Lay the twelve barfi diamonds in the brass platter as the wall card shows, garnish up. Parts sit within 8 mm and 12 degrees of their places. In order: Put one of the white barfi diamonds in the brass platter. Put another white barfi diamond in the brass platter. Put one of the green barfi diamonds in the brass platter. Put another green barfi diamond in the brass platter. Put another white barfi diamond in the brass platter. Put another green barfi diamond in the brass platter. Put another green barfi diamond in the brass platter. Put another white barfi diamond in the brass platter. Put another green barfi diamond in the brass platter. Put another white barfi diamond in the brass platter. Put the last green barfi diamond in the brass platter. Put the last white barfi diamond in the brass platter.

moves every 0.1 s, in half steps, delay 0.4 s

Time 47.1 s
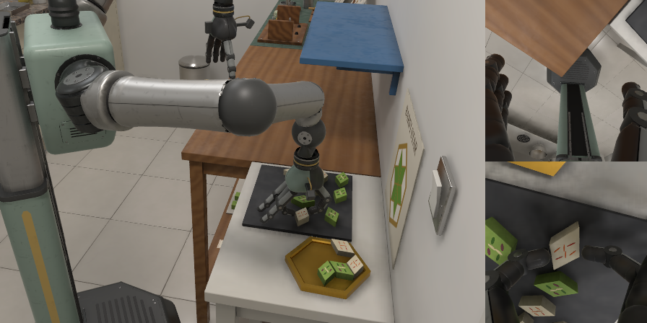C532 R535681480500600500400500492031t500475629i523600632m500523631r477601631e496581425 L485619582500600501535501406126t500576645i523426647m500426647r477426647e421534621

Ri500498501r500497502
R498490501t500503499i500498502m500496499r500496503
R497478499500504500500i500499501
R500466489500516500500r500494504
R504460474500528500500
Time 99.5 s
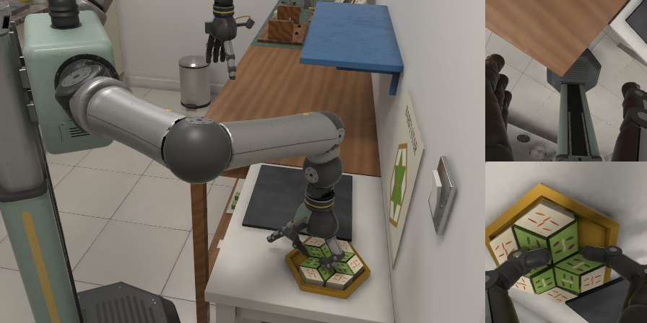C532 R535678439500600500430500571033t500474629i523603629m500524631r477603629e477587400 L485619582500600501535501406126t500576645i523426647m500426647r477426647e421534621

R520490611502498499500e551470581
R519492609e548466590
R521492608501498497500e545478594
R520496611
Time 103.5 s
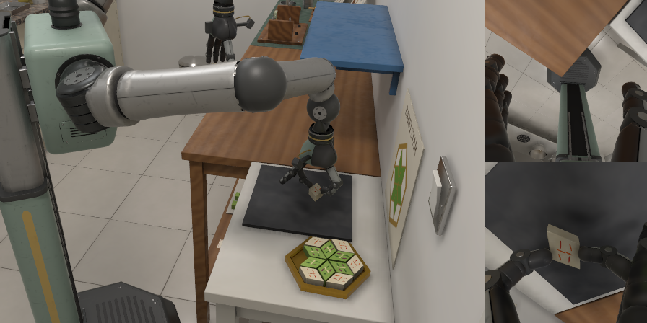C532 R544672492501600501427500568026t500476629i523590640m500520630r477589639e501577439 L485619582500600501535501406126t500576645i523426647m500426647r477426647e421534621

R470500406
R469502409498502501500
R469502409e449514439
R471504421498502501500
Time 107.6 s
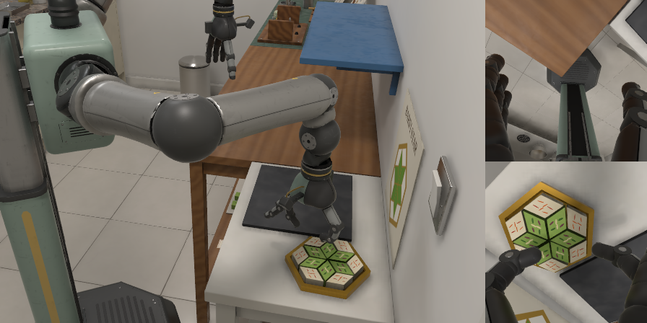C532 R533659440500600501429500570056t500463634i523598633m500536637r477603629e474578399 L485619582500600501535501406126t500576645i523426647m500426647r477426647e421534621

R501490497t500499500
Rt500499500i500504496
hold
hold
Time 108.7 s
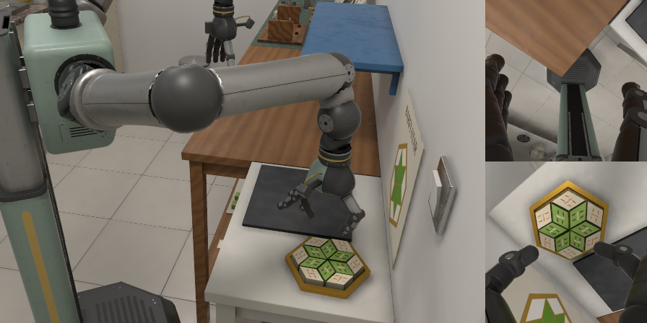C532 R539650434500600500427500568059t500460636i523598633m500537638r477603629e474568403 L485619582500600501535501406126t500576645i523426647m500426647r477426647e421534621

R498500505
R502506514
R506514530i500504496
R510522546
R515530561
R519540572
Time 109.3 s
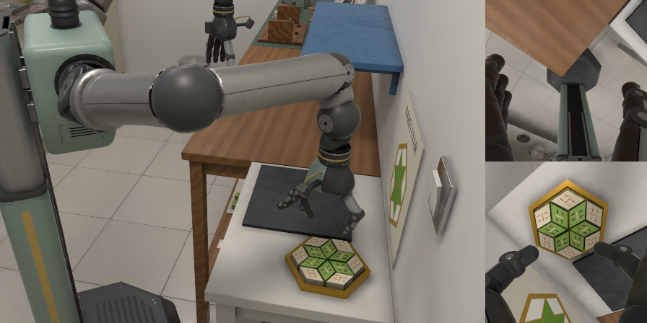C532 R539650435500600500427500568059t500460636i523598633m500537638r477603629e474568403 L485619582500600501535501406126t500576645i523426647m500426647r477426647e421534621

R521548576502500499500i500504496
R518558570e547526545
R513562557e541538535
R506560534e531544522
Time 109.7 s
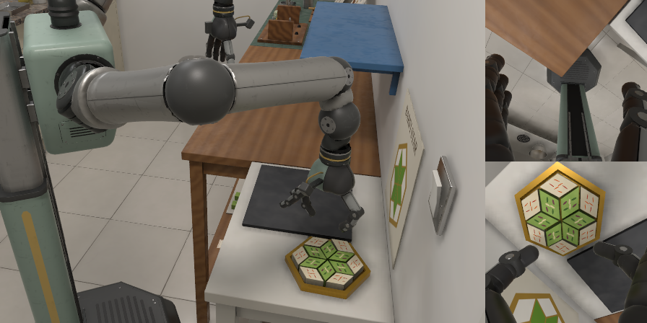C532 R541655444500600499427500568059t500460636i523597634m500537638r477603629e479567408 L485619582500600501535501406126t500576645i523426647m500426647r477426647e421534621

R502546514i500504497
R500532504
R499518503
Ri500504496
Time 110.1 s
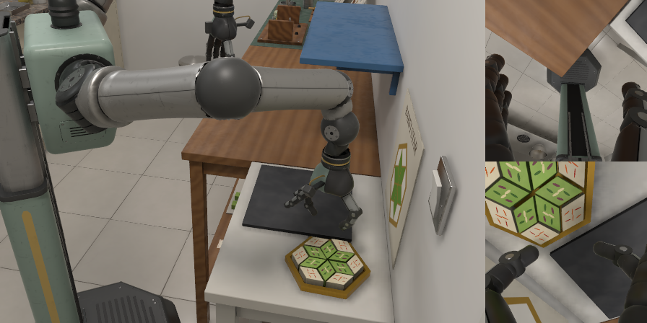C532 R546668459499600499427500568059t500460636i523597634m500537638r477603629e489571418 L485619582500600501535501406126t500576645i523426647m500426647r477426647e421534621

hold
Ri500504497
R496498500i500502498
R496500500i500503497
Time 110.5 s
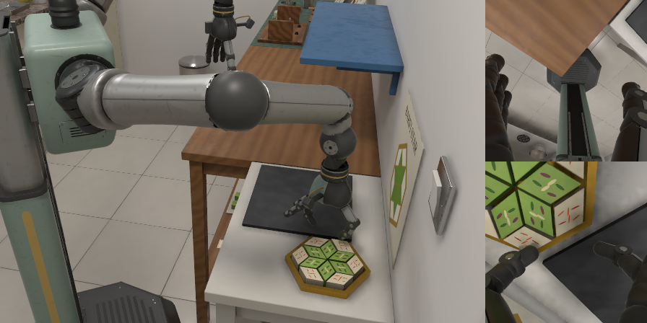C532 R546676460500600500427500568059t500460636i523599632m500537638r477603629e492576419 L485619582500600501535501406126t500576645i523426647m500426647r477426647e421534621

R497506499
R497510499
R498508501
R498506501
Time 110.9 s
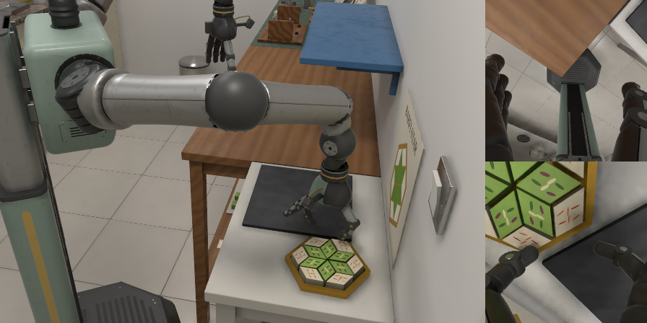C532 R546676460500600500427500568059t500460636i523601631m500537638r477603629e491576419 L485619582500600501535501406126t500576645i523426647m500426647r477426647e421534621

R496504500
R496502500
hold
hold
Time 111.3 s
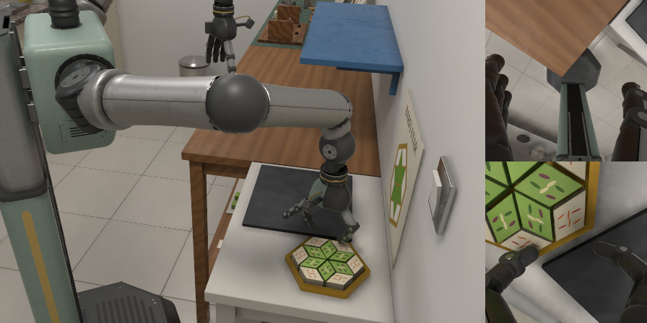C532 R546678460500600500427500568059t500460636i523602629m500537638r477603629e492577419 L485619582500600501535501406126t500576645i523426647m500426647r477426647e421534621

R496490502t500500501
R496476500
R497454497
R494438492
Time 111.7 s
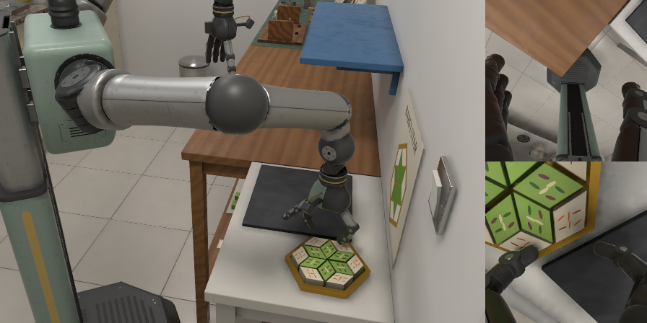C532 R546679460500600500427501568059t500460636i523602629m500537638r477603629e492577419 L485619582500600501535501406126t500576645i523426647m500426647r477426647e421534621

R488428470
R481426449
R476434432
R476444426
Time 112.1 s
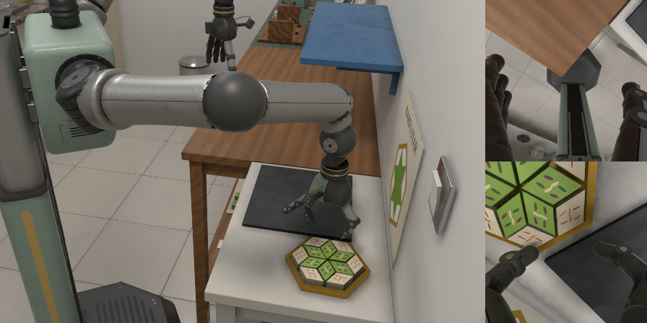C532 R546673459500600500427500568059t500460637i523603629m500537638r477603629e491576418 L485619582500600501535501406126t500576645i523426647m500426647r477426647e421534621

R477452429e462486466
R479462439e467472479
R483470455e476474488
R488478470e485480495
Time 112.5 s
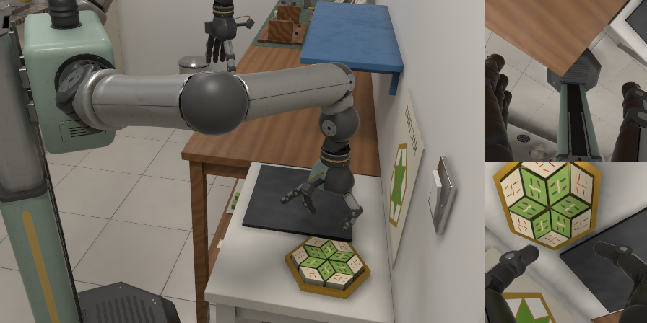C532 R542658447501600500427500568059t500460637i523603629m500537638r477603629e483572410 L485619582500600501535501406126t500576645i523426647m500426647r477426647e421534621

R492488486e494486502
R496494495
hold
hold
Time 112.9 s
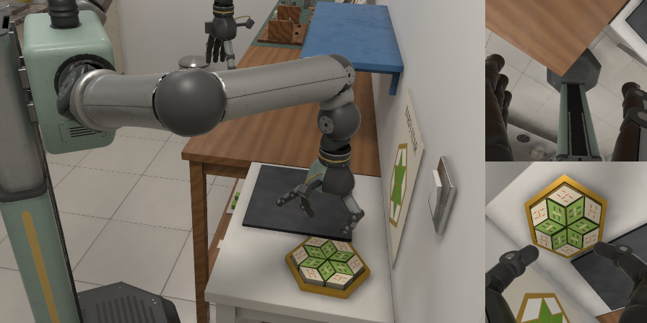C532 R539651436500600501427500568059t500460637i523603629m500537638r477603629e475569403 L485619582500600501535501406126t500576645i523426647m500426647r477426647e421534621

hold
hold
hold
hold
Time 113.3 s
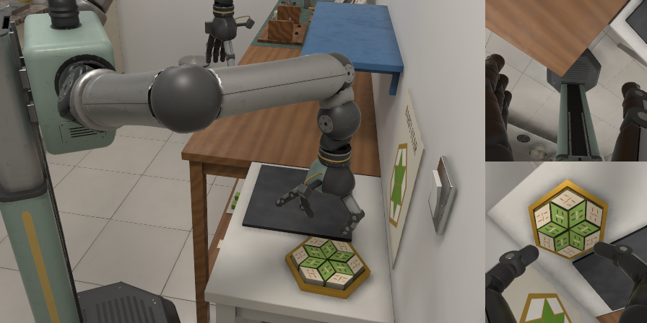C532 R539650435500600500427500568059t500460637i523603629m500537638r477603629e473568402 L485619582500600501535501406126t500576645i523426647m500426647r477426647e421534621

hold
hold
hold
hold
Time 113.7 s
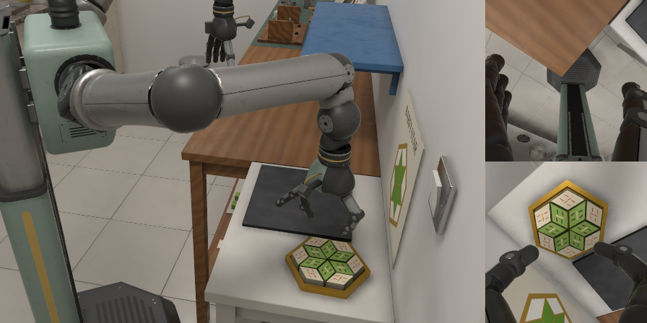C532 R539650435500600500427500568059t500460637i523603629m500537638r477603629e474568403 L485619582500600501535501406126t500576645i523426647m500426647r477426647e421534621

hold
hold
hold
hold
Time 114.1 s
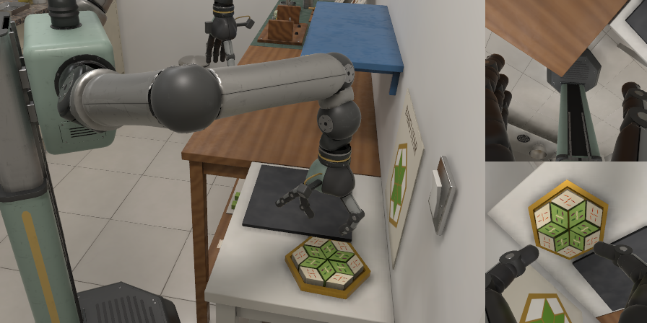C532 R539650435500600500427500568059t500460637i523603629m500537638r477603629e474568403 L485619582500600501535501406126t500576645i523426647m500426647r477426647e421534621

done
